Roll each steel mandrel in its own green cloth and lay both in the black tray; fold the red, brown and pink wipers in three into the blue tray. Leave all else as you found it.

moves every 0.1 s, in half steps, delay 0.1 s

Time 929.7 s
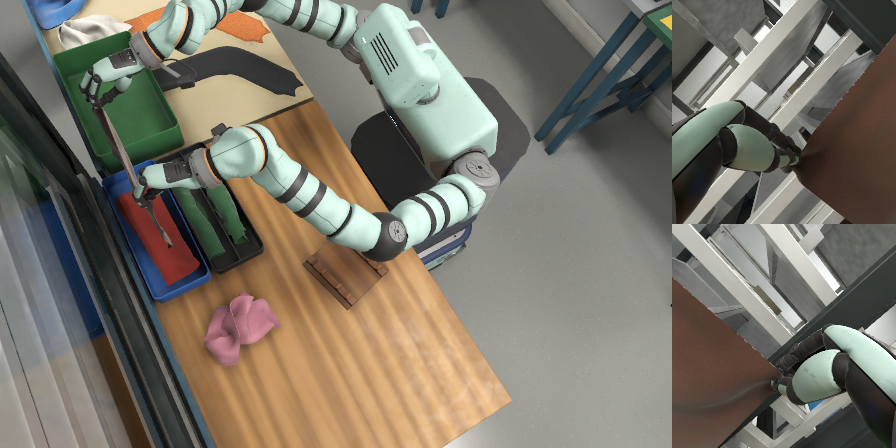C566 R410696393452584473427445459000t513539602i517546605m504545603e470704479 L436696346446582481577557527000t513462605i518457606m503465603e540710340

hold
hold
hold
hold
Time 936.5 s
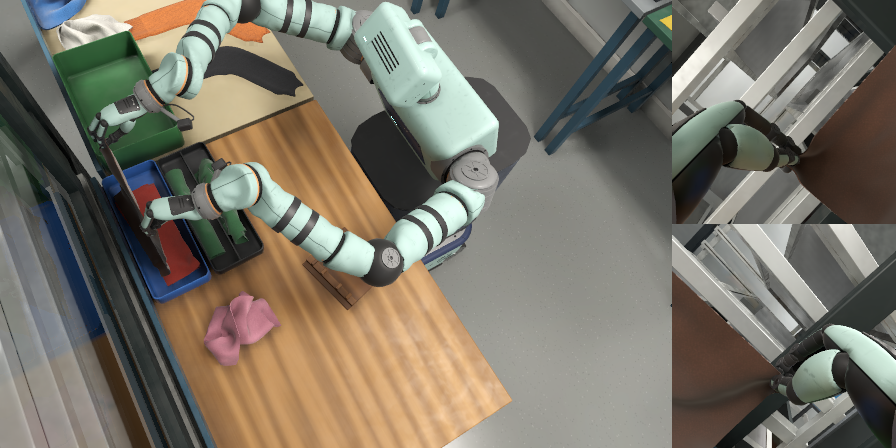C566 R405724390452583473427445459000t513539602i517546605m504545603e465715482 L434721344446582481577557527000t513461605i518457606m503465603e541725333

R514512508 L514512508e505504492
R516512507 L514512508
R514512508 L516512507
R514510508 L516510507
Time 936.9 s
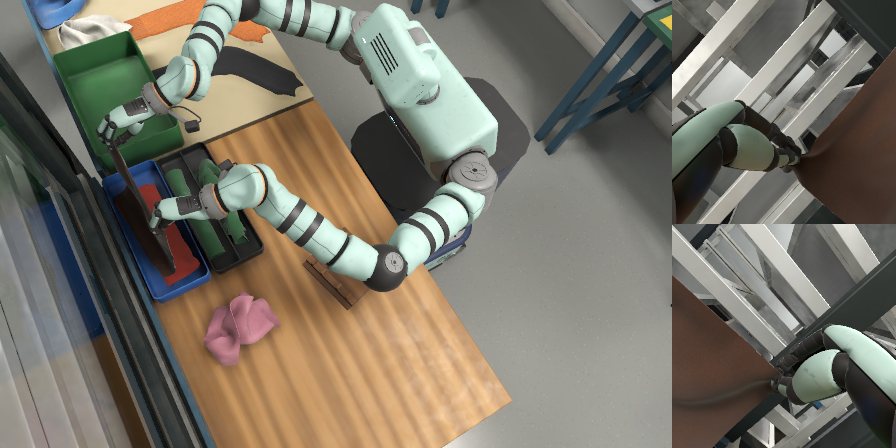C566 R408728391452583473427445459000t513539602i517546605m504545603e465716485 L436724346446582480577557527000t513461605i518457606m503465603e543726330

R516512507 L514512508
R513510506 L514512508
R511510507 L513512506
R514512508 L513510506
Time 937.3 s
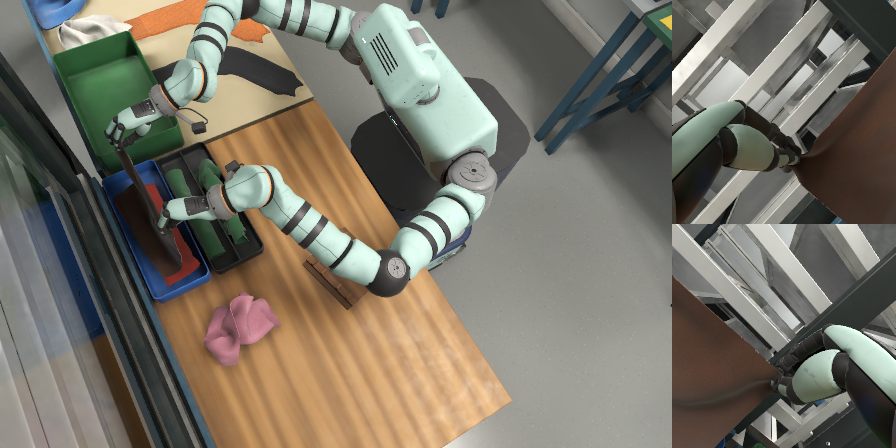C566 R410731393452583473427445459000t513539602i517546605m504545603e464717487 L439728347446582481577557527000t513461605i518457606m503465603e544727328

R514512508e500500504 L514510508
R516510507 L516510507
R516510507 L517510509
R514512508 L514514508
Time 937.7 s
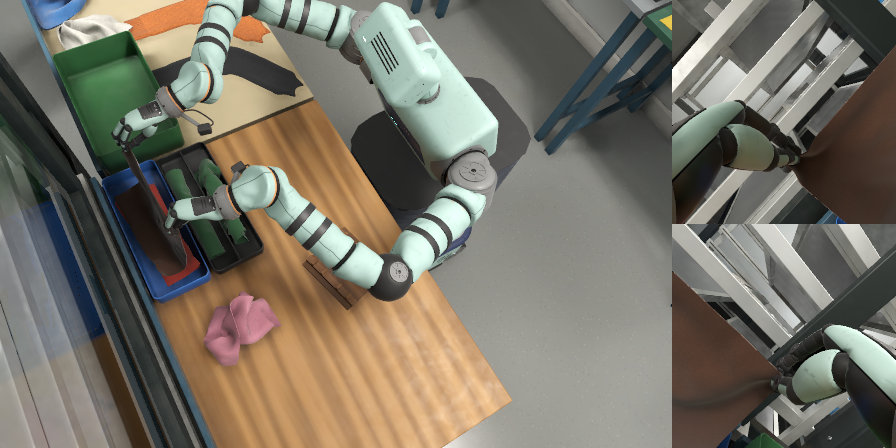C566 R413734394452583473427445459000t513539602i517546605m504545603e465717490 L441730348446582480577557527000t513461605i518457606m503465603e546728327

R511510507 L510510506
R510506506 L510506506
R509504504 L510504506
R508502502 L509502504
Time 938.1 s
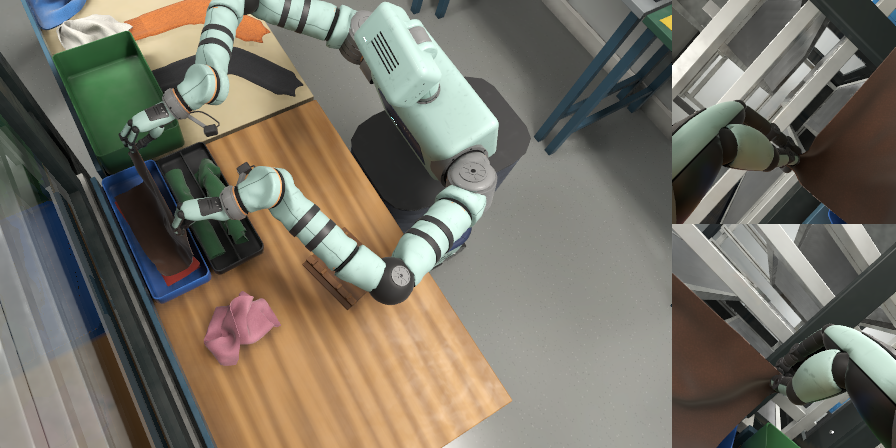C566 R415737395452584473427445459000t513539602i517546605m504545603e464718491 L444733350446582481577557527000t513461605i518457606m503465603e547730326

R505500501 L505500501
hold
hold
hold
hold
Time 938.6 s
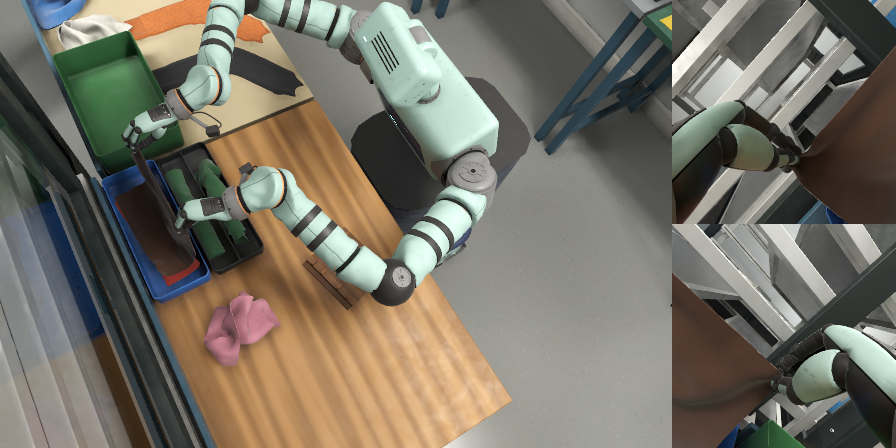C566 R415737396452584473427445459000t513539602i517546605m504545603e464718492 L444734350446582481577557527000t513461605i518457606m503465603e547730325

R501498502 L503500501
R500500500 L500502500
R496504498 L497506499
R492506495 L497508499
R491508493 L495510496
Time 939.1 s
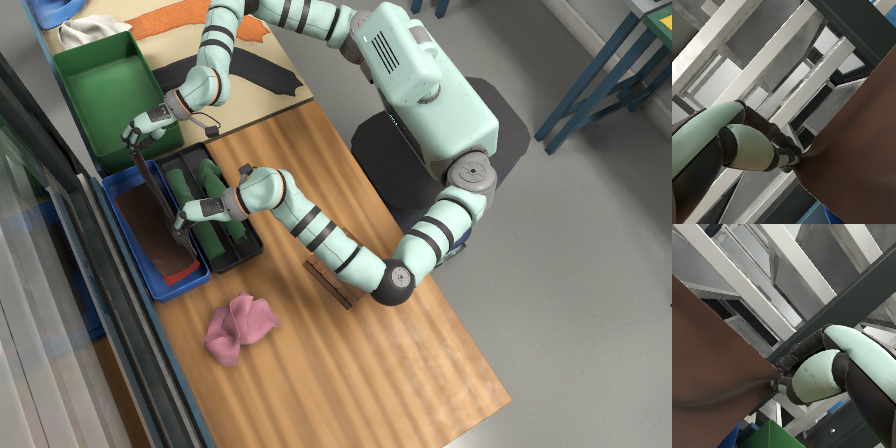C566 R415738396452584473427445459000t513539602i517546605m504545603e464719491 L444735350446582481577557527000t513461605i518457606m503465603e547731325

R491508493 L492510495
R489508493 L491510493
R489508493 L491508493
R489510493 L489508493
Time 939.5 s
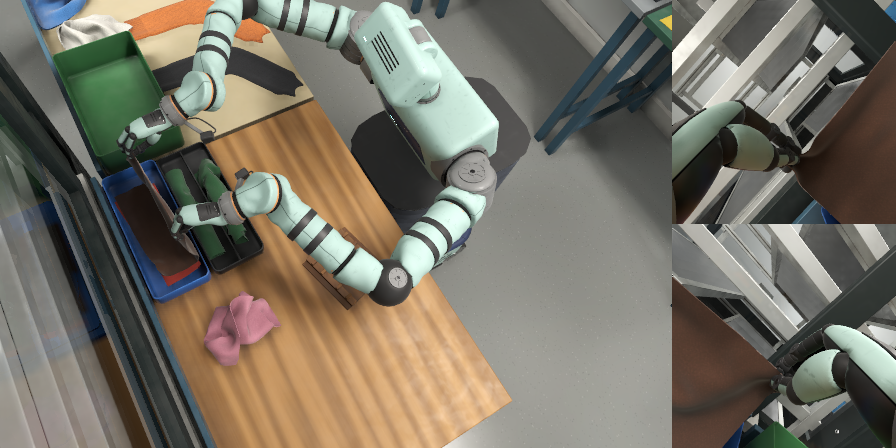C566 R412741394452584473427445459000t513539602i517546605m504545603e464720489 L442738349446582481577557527000t513461605i518457606m503465603e546733326

R489508493 L487508494
R489508493 L488508491
R489508493 L488506491
R489508493 L488506491
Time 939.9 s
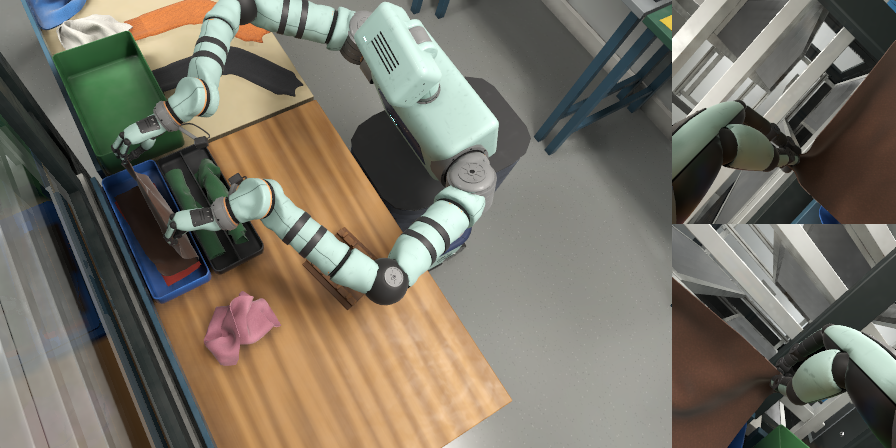C566 R409744392452584473427445459000t513539602i517546605m504545603e463722487 L438741347447582481578557527000t513461605i518457606m503465603e545734327

R489508493 L486508492
R489508493 L486508492
R489508493 L488508491
R489508493 L489508493
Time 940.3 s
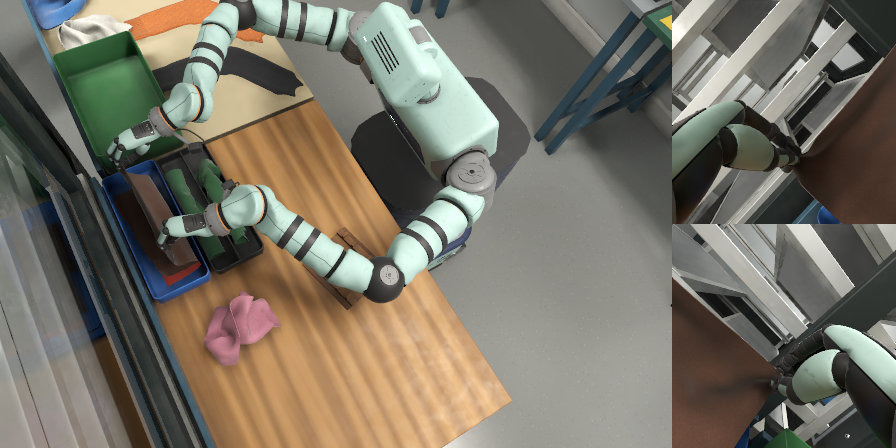C566 R405746390452584473427445459000t513539602i517546605m504545603e463724485 L435743345447582481578557527000t513461605i518457606m503465603e543736328

R489506493 L489508493
R486506492 L488508491
R485508490 L486506492
R485508490 L485506490
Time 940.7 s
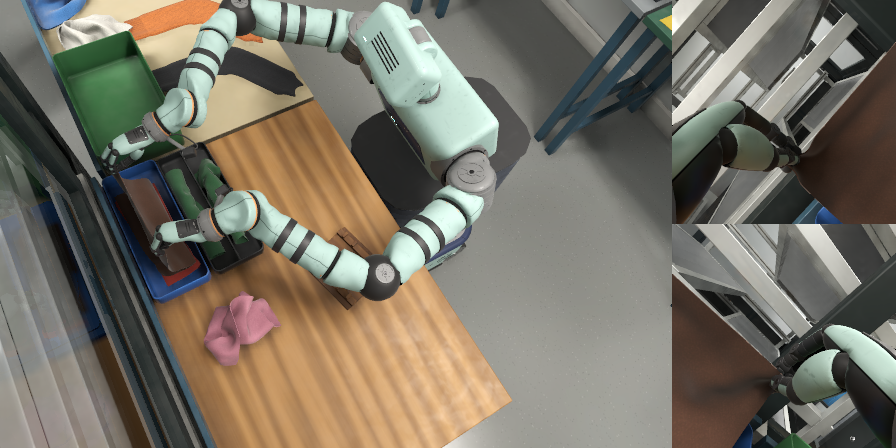C566 R402749388452584473427445459000t513539602i517546605m504545603e462726482 L431746343446582481578557527000t513461605i518457606m503465603e542737330

R486506492 L485508490
R488506491 L485508490
R486506492e501502474 L488508491
R486508492e502504476 L489508493
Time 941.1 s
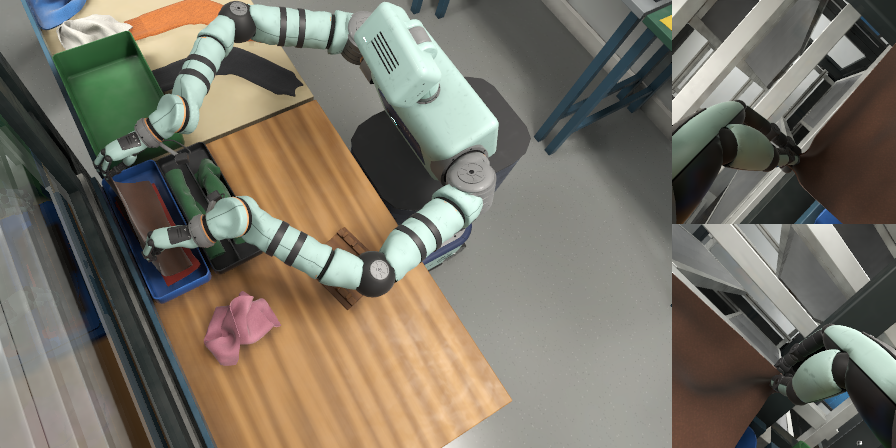C566 R398751386452584473427445459000t513539602i517546605m504545603e462728479 L427748341447582481578557527000t513461605i518457606m503465603e539738332

R490508492 L489508493
R492508495 L491508493
R495510496 L495510496
R498512497 L499510498
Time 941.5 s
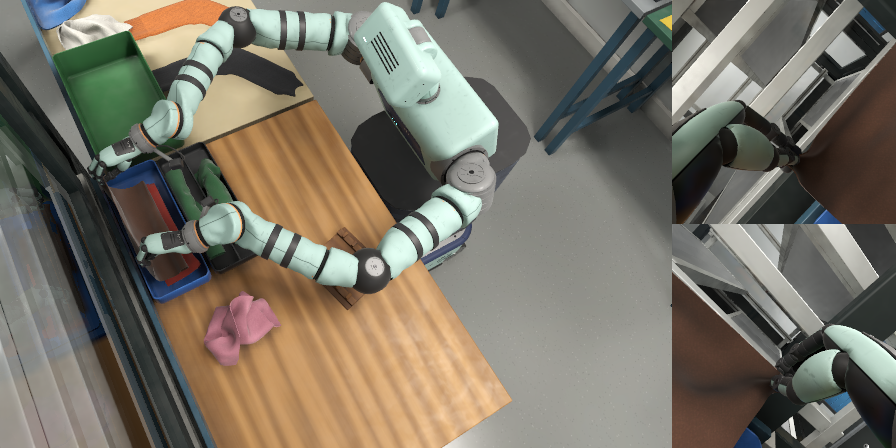C566 R395754384452584473427445459000t513539602i517546605m504545603e462728475 L424751339446582481578557527000t513461605i518457606m503465603e538739334

R502512499 L501510502
R504510502 L504512502
R505510504 L505510501
R507508503 L505508501e500502500
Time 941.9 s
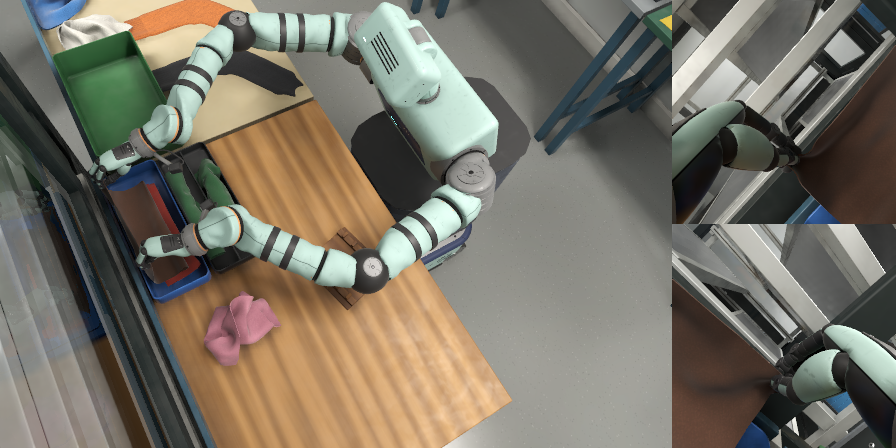C566 R395757384452584473427445459000t513539602i517546605m504545603e462730475 L424754339446582481578557527000t513461605i518457606m503465603e537741334

R505504501 L505506501
R504502502
hold
L504496502
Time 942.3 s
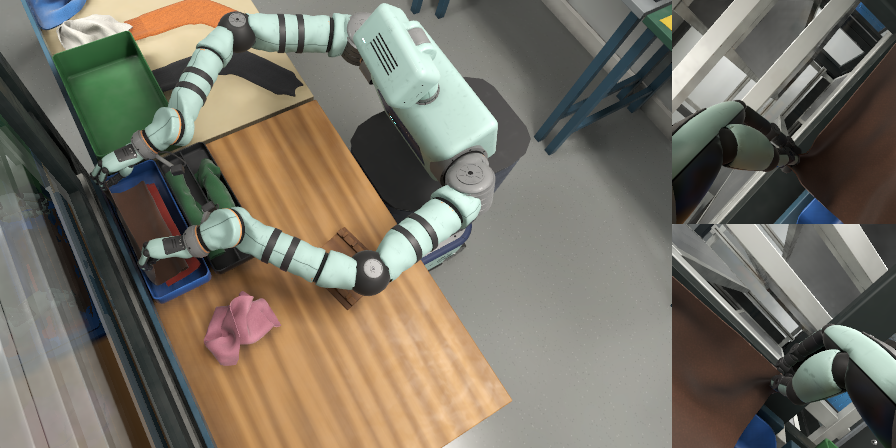C566 R395759384452584473427445459000t513539602i517546605m504545603e462732475 L424756339446582481577557527000t513461605i518457606m503465603e538741333

hold
hold
R505498501 L505498501
R507498503 L507500503
R509500504502498499500 L510504506502500499500
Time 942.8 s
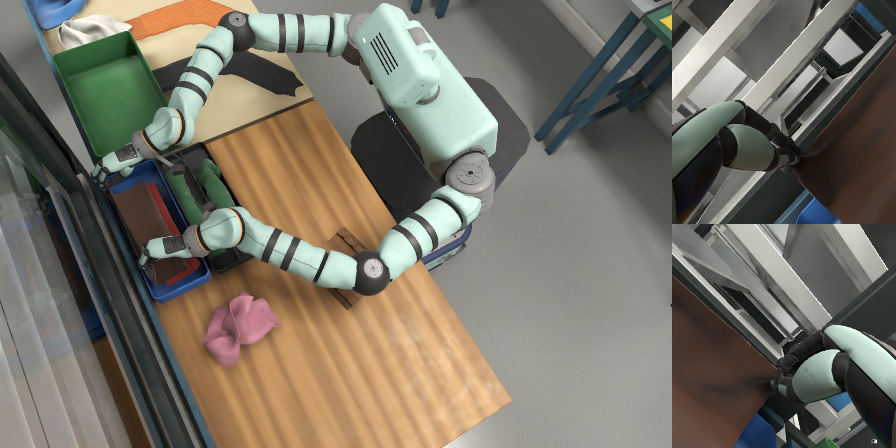C566 R395759384452584473427445459000t513539602i517546605m504545603e462732476 L424756339446582481577557527000t513461605i518457606m503465603e538741333

R512504505 L513506506
R513506506501500497500 L513508506502500496500
R514506508502500496500 L514510508
R515506510502500496500 L517510509502500496500
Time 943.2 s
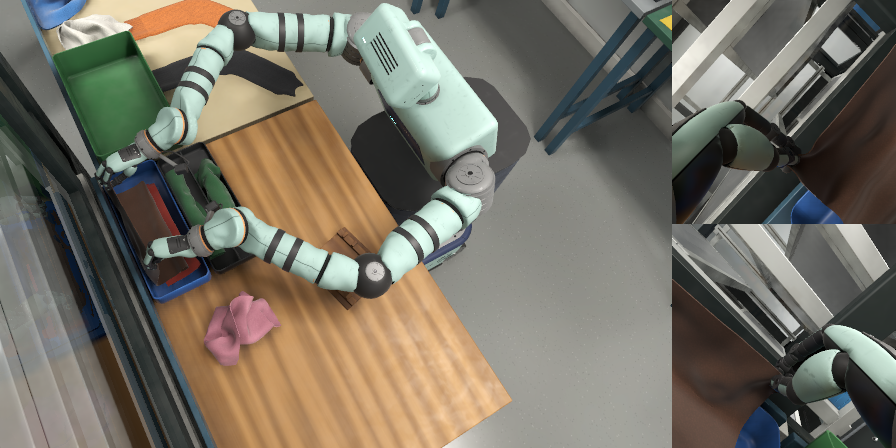C566 R397760385453584473427446458000t513539602i517546605m504545603e462732477 L426758340448583482578556528000t513461605i518457606m503465603e539742332

R517508509 L516510507
R516508507502500496500 L514510508500500496500
R516506507 L514510508501500495500
R514506508502500496500 L516510507
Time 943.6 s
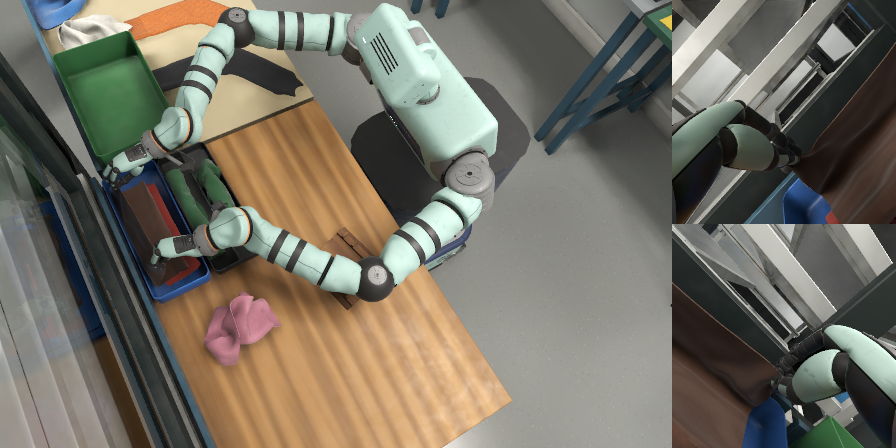C566 R400763387456586475425449457000t513539602i517546605m504545603e461732479 L429761342450585482580553528000t513461605i518457606m503465603e540744331

R515508510 L517510509502500496500
R517506509501500497500 L515508510
R517506509502500496500 L514508508500500496500
R514508508502500496500 L516508507501500495500
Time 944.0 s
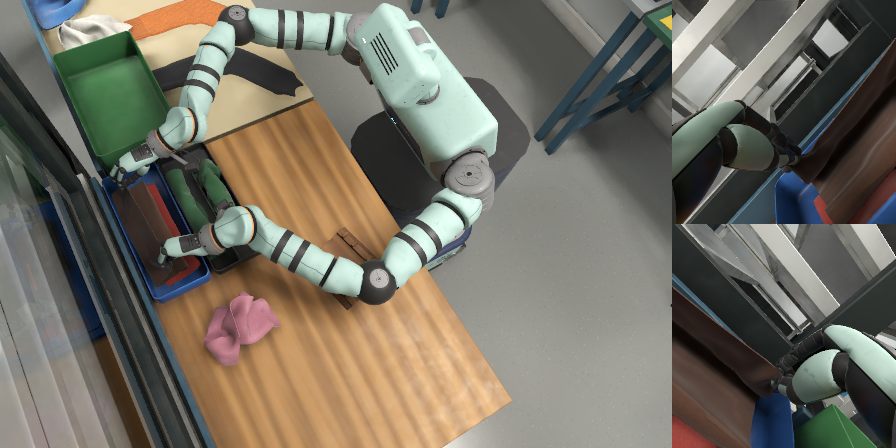C566 R403765389457587476424451457000t513539602i517546605m504545603e461732482 L432764343452586483581551529000t513461604i518457606m503465603e542745329

R516508507502500496500e501500502 L516510507
R517508509502500496500e501496502 L515510510502500496500
R515506510502500496500 L515508510
R514506508502500496500 L514508508501500497500
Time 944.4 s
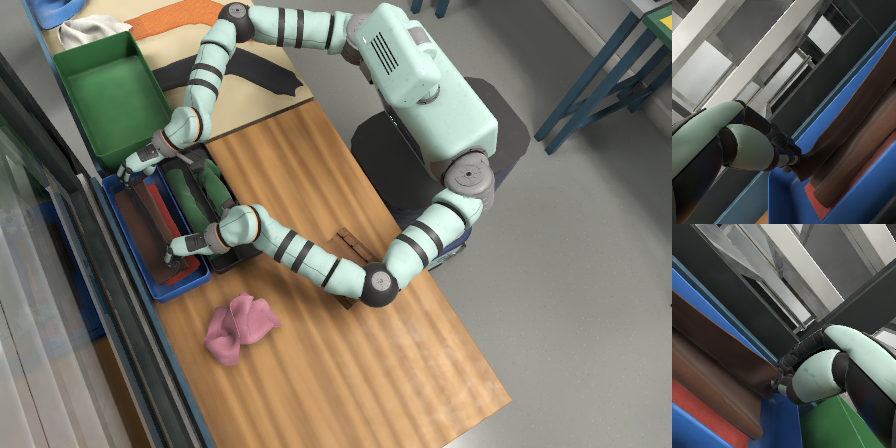C566 R406768390460589477423454456000t513539602i517546605m504545603e461732483 L435767345455588484583548530000t513461604i518457606m503464603e543746329

R513506506 L512506505501500497500
R509504504501500497500 L509504504501500497500
R507500503 L508502505501500497500
R507498503
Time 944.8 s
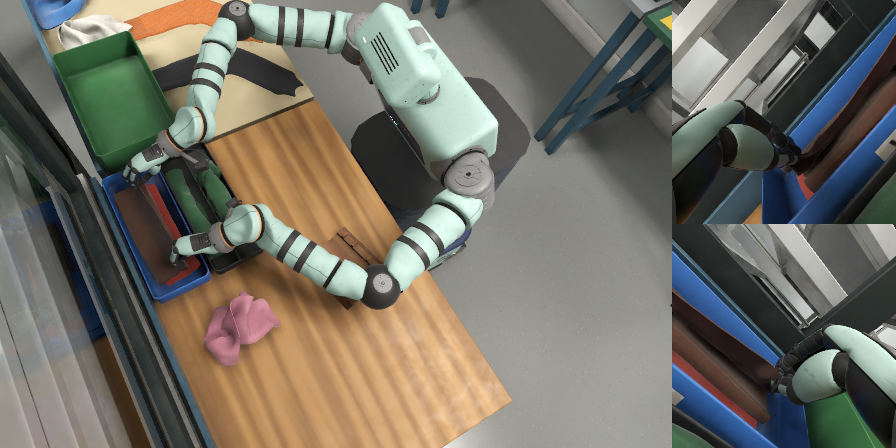C566 R408770392462590478422456456000t513539602i517546605m504545603e461732484 L437769346456589485584546530000t513461604i518457606m503464603e544746328

hold
hold
hold
L504498500
R503498501
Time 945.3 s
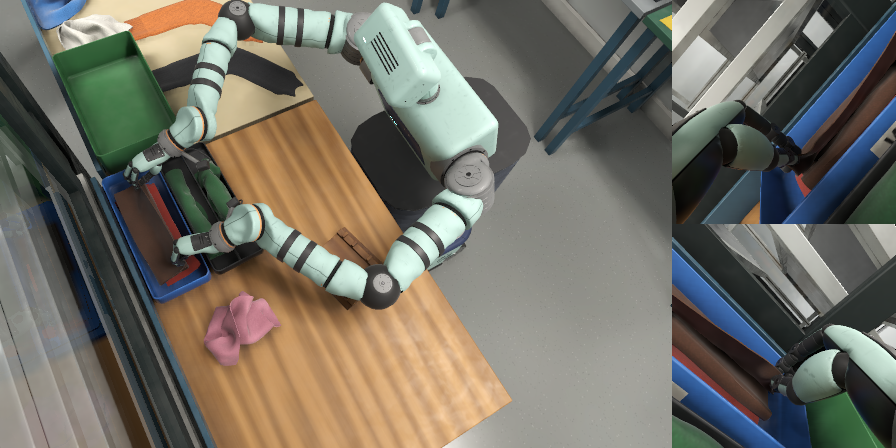C566 R408770392462590478422456456000t513539602i517546605m504545603e461732485 L437769346457589485584545530000t513461604i518457606m503464603e544747328

R504500502 L504500500
hold
R505498501 L504500502
R505498501 L505500501
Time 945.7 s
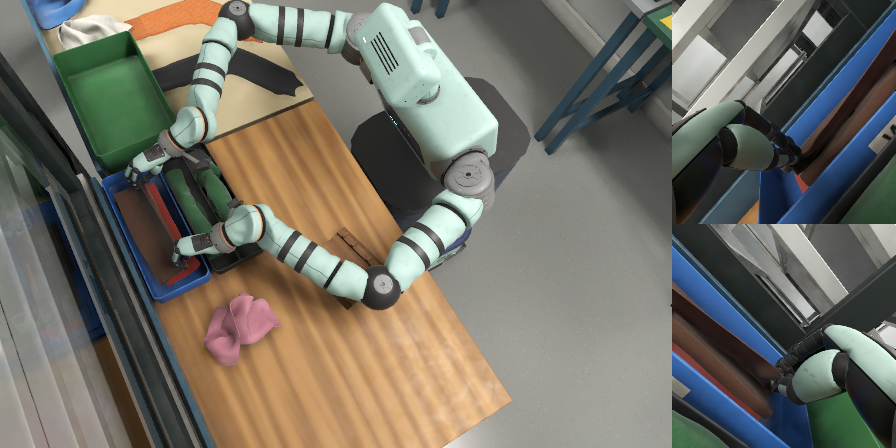C566 R409770392462590478422456456000t513539602i517546605m504545603e461732485 L438770346457589485584545530000t513461604i518457606m503464603e544747328

R504500502 L505500501
R504500502
L503498501
hold
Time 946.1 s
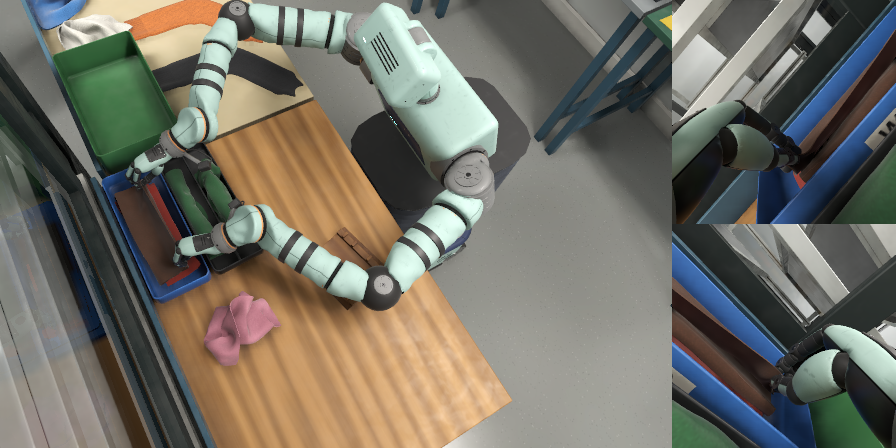C566 R409771392462590478422456456000t513539602i517546605m504545603e461732485 L438771346457589485584545530000t513461604i518457606m503464603e544747327

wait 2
Rt502511495i500489495m500497499 Lt502482492i497516493m501502499
Rt501502499i500496498m500502500 Lt501494497i499506497m500494501
Rt500490502i500505500m500507501 Lt500509500i499494500m500487502
Rt500486503i499508501m500508502 Lt499514500i499489500m500487501
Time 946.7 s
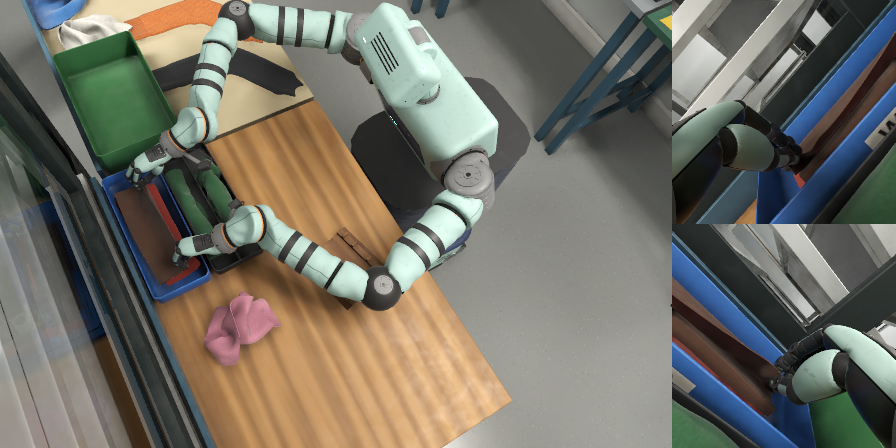C566 R409771392462590478422456456000t513539602i518546605m504546603e461732485 L438771346457589485584545530000t513461604i519456606m504462603e544747327

Rt500485503i499508501m500508502 Lt499515500i498490499m500484502
Rt500492501i500505500m500504501 Lt499509500m500490501
Rt500498500i500501500m500501500 Lt500503500i500498500m500496501
hold
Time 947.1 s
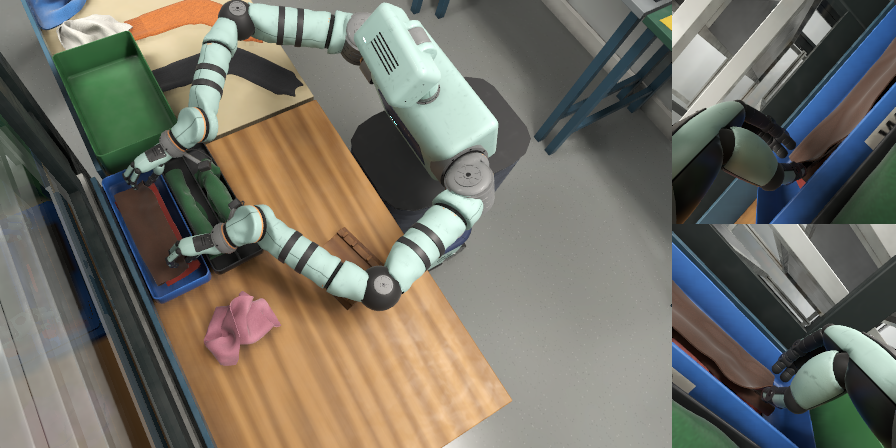C566 R409771392462590478422456456017t513524605i518554605m504554605e461732485 L438771346457589485584545530018t513475604i517445605m503445605e544747327

R503492501 L503494501i500501500
R504486502 L504486502
R507476503 L507476503
R510466506 L510466506
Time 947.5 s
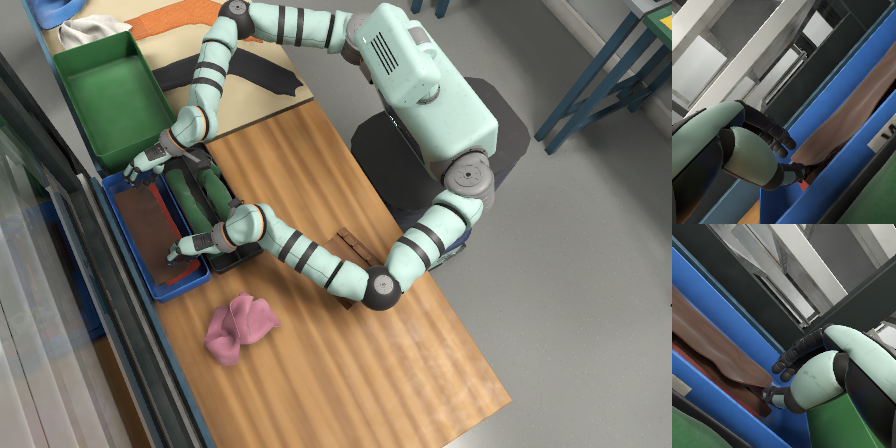C566 R409769392462590478422456456016t513525605i518554605m504554605e461732486 L438769347457589485584545530017t513475604i518446605m503446606e544747327

R510468506 L510468506e500482500
hold
R503494501
hold
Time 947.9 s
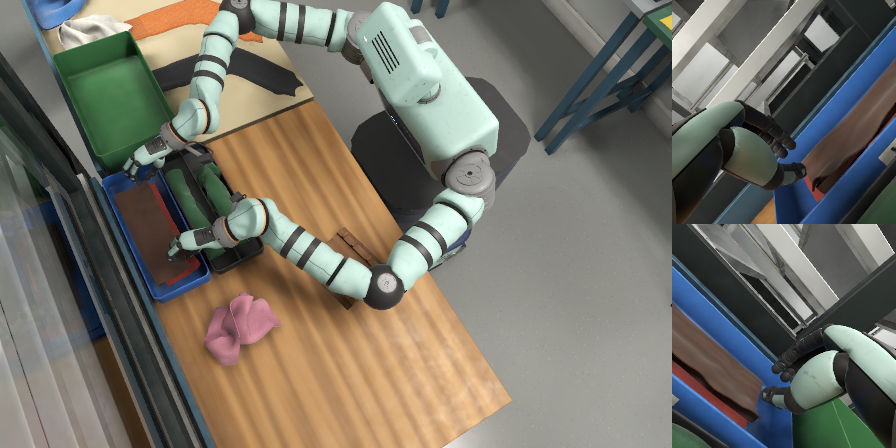C566 R411765393462590478422456456016t513525605i518554605m504554605e462729487 L439764347457589485584546530017t513475604i517446605m504446606e545744327

hold
R507486503 L505486501
R510474506 L509474504
R514460508500498500500 L515464505499496503500
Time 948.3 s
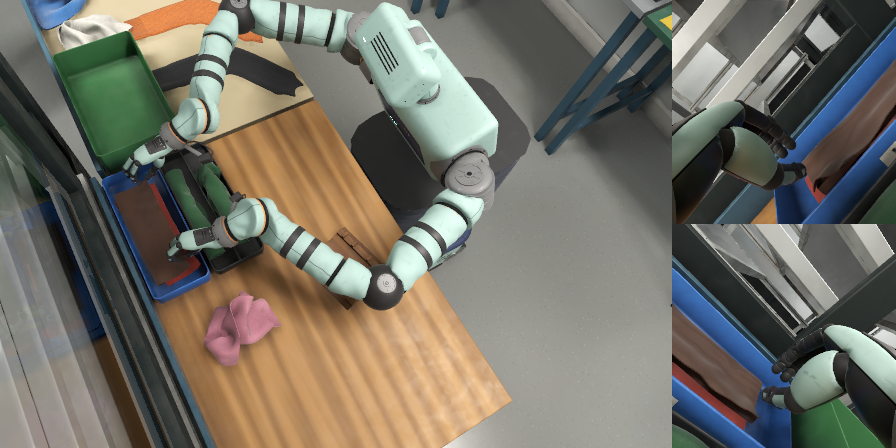C566 R411764393462590478422456456016t513525605i518554605m504554605e462729487 L440763347457589485584545530017t513475604i517446605m504446606e545743327

R520452509497498499500t500499500i500501500m500501500 L520460507498494504500t500501500
R527446514495496496500 L527462507499490505500
R533444520494494490500t500498500i500502500m500502500 L532468507500488504500i500499500m500499500
R540444525491490485500e510474536 L535474505501484506500
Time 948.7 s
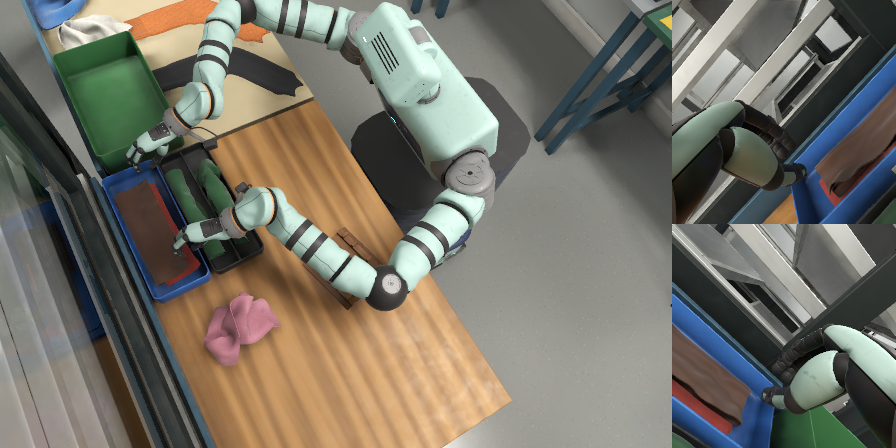C566 R415754396465590475422457455018t513524605i518555605m504555605e463725491 L444756348455588482581548534017t513476604i517446605m504446606e546741326

R544448527489488481500t500498500i500502500m500502500e512476544 L539478503501482509500
R545452529488486479500e513478541 L540484502500482507500
R545454529487486478500t500498500 L541490499500482507500
R548454530487488478500i500501500 L540494497500482507500e508502493
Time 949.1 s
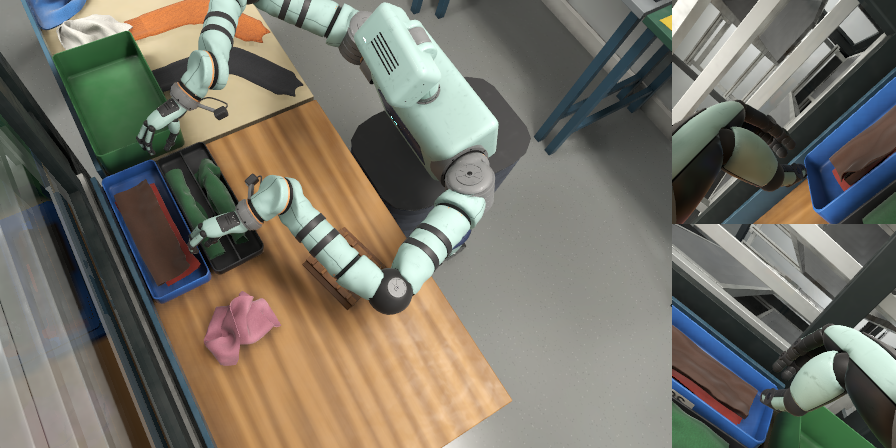C566 R425743401480591464421464451022t513522605i518557605m504557605e466719501 L452752349453585476573553544019t513476604i517445605m503445606e548740324

R549456527487490478500i500501500m500501500 L539498495500482507500e508504493
R552458525487490478500t500499500i500501500 L541502494500482507500e507510496
R551460523488490479500t500499500i500501500m500501500 L542502492498482508500t500501500i500499500
R547466521489490481500 L539504491497482507500
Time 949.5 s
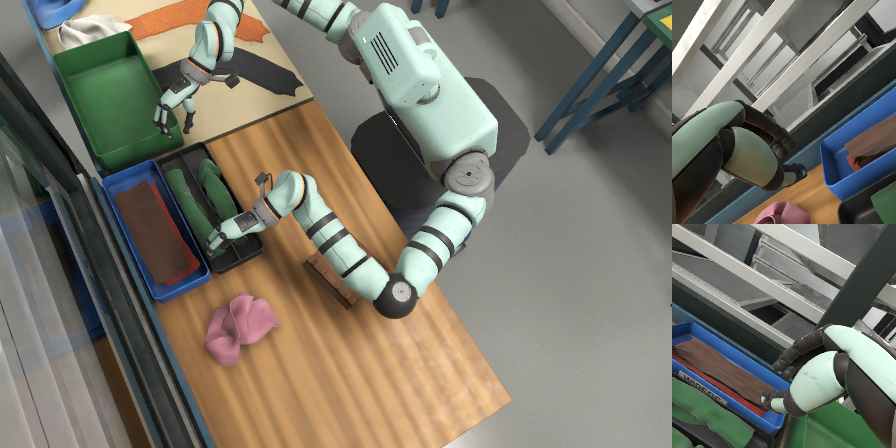C566 R436734407497589454419471448024t513521605i518558605m504558605e470716510 L461752347451582470563557553019t513476604i517445605m503445606e551741322

R543472518490492483500 L534506491498484504500
R533480513492494486500 L525508492499488503500
R526486508494496490500 L518504494499492503500
R514492503 L510502497
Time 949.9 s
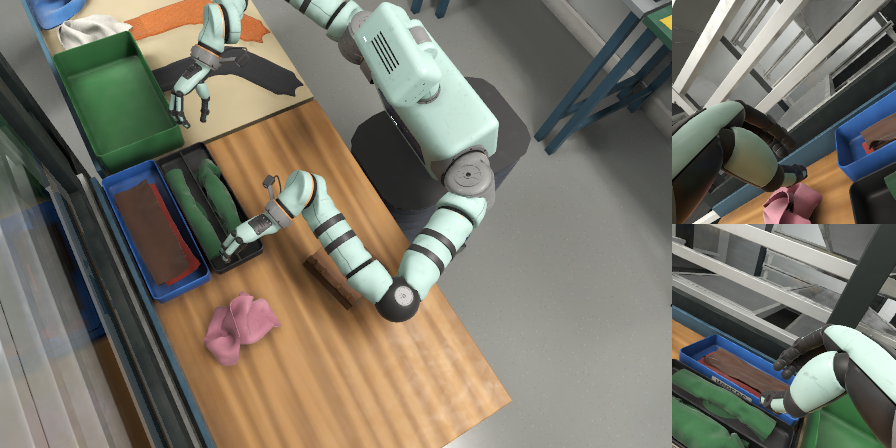C566 R445729410509585448419476446025t513521605i518558605m504558605e473715517 L467754345451580464555560558020t513477604i517444605m503445606e552744321

R505494501
hold
hold
L504498500500498500500
L509510488499490503500
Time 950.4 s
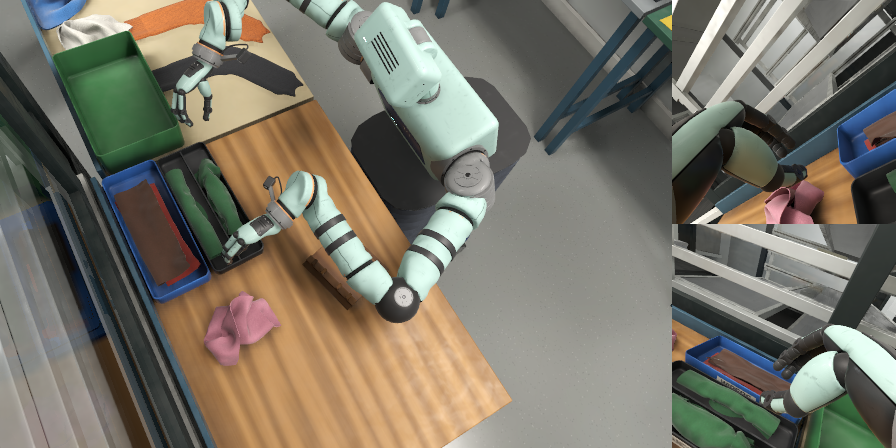C566 R446729410511584448419477446025t513521605i518558605m504558605e473715518 L467754345452579463554560559020t513477604i517444605m503445606e553745321

L518536464499474505500e503526501
L531558442496460509500e507544500
L538558443494458513500e508552502
L530538461493472511500e507540503
